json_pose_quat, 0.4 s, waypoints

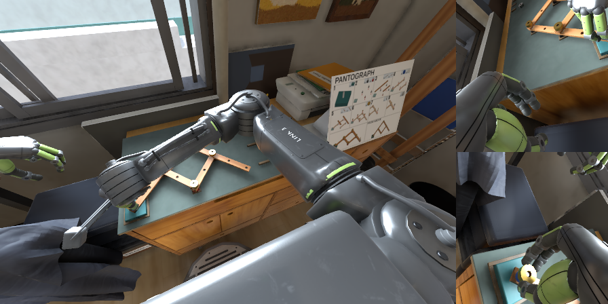R 346 183 58, 1 0 -100, 72 69 0, 19, tips 15 29 124, 24 63 125, 6 62 125, -10 42 56, -22 42 51. L 485 364 133, 0 0 -100, -34 94 0, 33, tips 15 -23 124, 23 -71 126, 6 -70 125, -10 -40 66, -21 -39 59. Base. Head -21 51. Camera 93 -24 501, 59 -23 -78, -36 -93 0
{"right": {"position": [0.346, 0.183, 0.058], "rotation": [0.003, 0.391, 0.920, 0.001], "gripper": 0.019, "thumb": [0.015, 0.029, 0.124], "index": [0.024, 0.063, 0.125], "middle": [0.006, 0.062, 0.125], "ring": [-0.010, 0.042, 0.056], "little": [-0.022, 0.042, 0.051]}, "left": {"position": [0.485, 0.364, 0.133], "rotation": [0.001, -0.173, 0.985, -0.001], "gripper": 0.033, "thumb": [0.015, -0.023, 0.124], "index": [0.023, -0.071, 0.126], "middle": [0.006, -0.070, 0.125], "ring": [-0.010, -0.040, 0.066], "little": [-0.021, -0.039, 0.059]}, "base": [0.000, 0.000, 0.000], "head": [-0.372, 0.890]}

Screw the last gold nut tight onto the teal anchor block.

{"right": {"position": [0.347, 0.183, 0.058], "rotation": [0.002, 0.622, 0.783, 0.002], "gripper": 0.003, "thumb": [0.016, 0.043, 0.120], "index": [0.023, 0.055, 0.123], "middle": [0.006, 0.056, 0.122], "ring": [-0.011, 0.043, 0.056], "little": [-0.021, 0.041, 0.051]}, "left": {"position": [0.486, 0.363, 0.134], "gripper": 0.032, "middle": [0.006, -0.071, 0.125]}, "head": [-0.370, 0.891]}
